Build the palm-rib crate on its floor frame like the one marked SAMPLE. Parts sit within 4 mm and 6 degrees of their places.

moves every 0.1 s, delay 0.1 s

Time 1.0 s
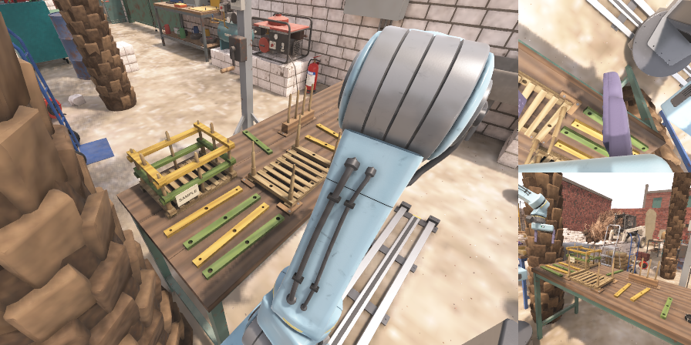C541 R590598361523597496510494401072e534524298 E455541

hold
E510503
E535512
E569524
E599534
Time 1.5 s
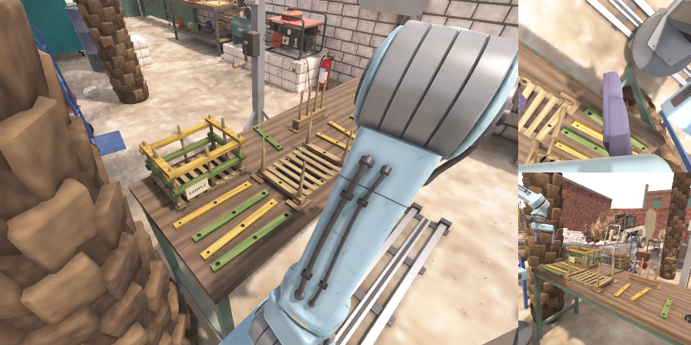C541 R596597357523597495505494400072e538523297 E457542

E615539
E612538
E591531
E557520
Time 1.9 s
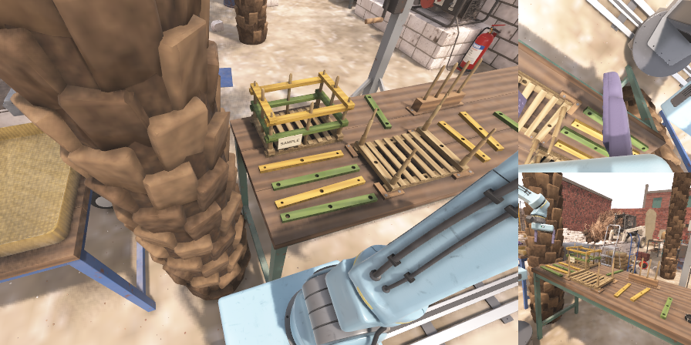C551 R649593297518597484456494410072e568519272 E486552

hold
hold
hold
hold
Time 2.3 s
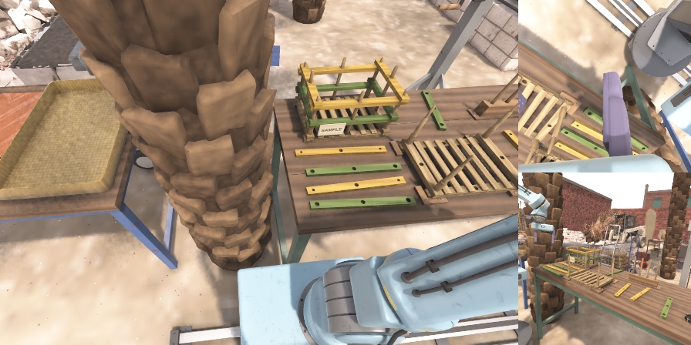C554 R657592275515597482444494417072e574518262 E494554

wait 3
R500495500e500495500
R500487500e500487500
R500480500e500481500
R500476500e499479500
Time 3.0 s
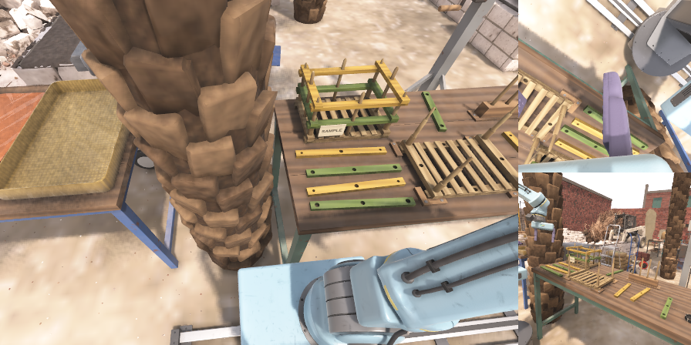C554 R657591275515597482444494417072e574518262 E494554

R500475500e499479500
R500476500e499479500
R500480500e500480500
R500482500e501480500
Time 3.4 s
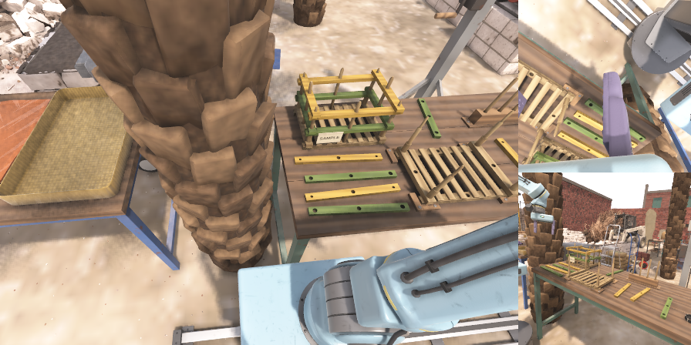C554 R657590275516597482444494417072e574518262 E494554

R500487500e502480500
R500494500e502488500
hold
hold
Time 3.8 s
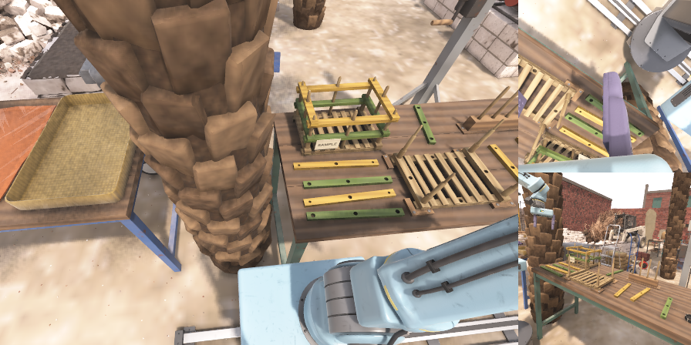C554 R657592275515597482444494417072e574518262 E494554

hold
hold
hold
B500496500
B500490500
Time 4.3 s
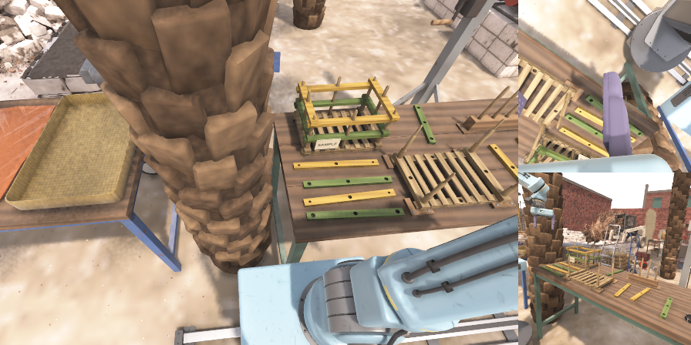C554 R657592275515597482444494417072e574518262 E494554

B500482500
B500475500
B500468500
B500461500
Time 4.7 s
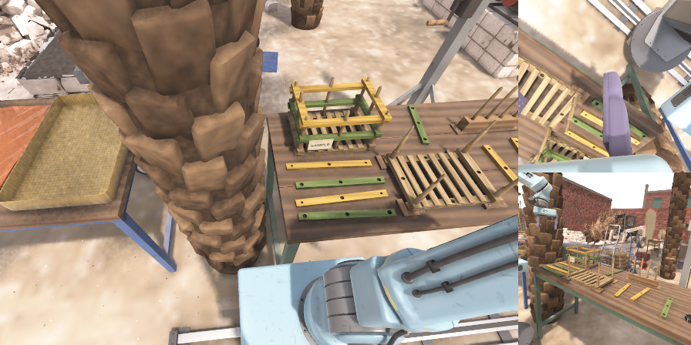C554 R657592275516597482444494417072e574518262 E494554

B500455501
B500450501
B500445500
B500442500
